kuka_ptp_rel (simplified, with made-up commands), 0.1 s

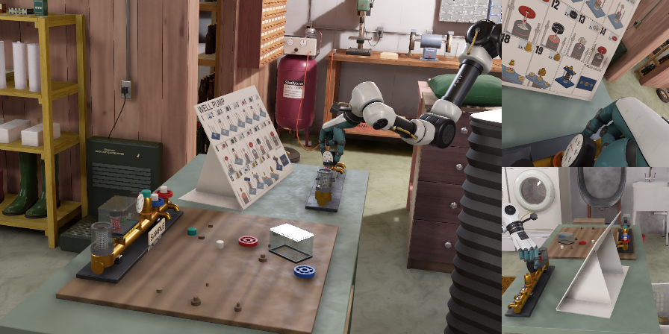R joints 29 4 80 -39 -109 80, 465 -403 990, -1 -3 -100, -10 -99 4, 26, tips 16 19 124, 16 75 126, 7 45 62, -10 42 56, -22 42 51. Torso joints 446. Base. Camera 1891 808 1482, -65 -71 -28, -75 66 4

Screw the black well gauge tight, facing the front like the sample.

GRIP(11.5)
SET_thumb({thumb_x -3.0, thumb_y -15.0, thumb_z 3.0})
SET_index({index_x -1.0, index_y 17.0, index_z 4.0})
